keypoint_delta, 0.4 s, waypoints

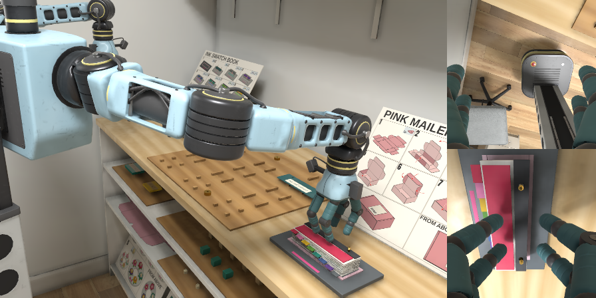R 246 465 762, 0 100 0, 84 0 53, 36, tips 19 -26 132, 19 26 132, -19 25 132, -19 -25 132. L -363 301 1320, 0 100 0, 79 0 -62, 112, tips 19 66 131, 19 -66 131, -19 -66 131, -19 66 131. Base. Camera 538, 1 36 93, 100 -4 0

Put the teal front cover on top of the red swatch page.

R496442568481500489518501511t500489500i500511499m500512500r500488500 L500500500499500500499500500 B500500500
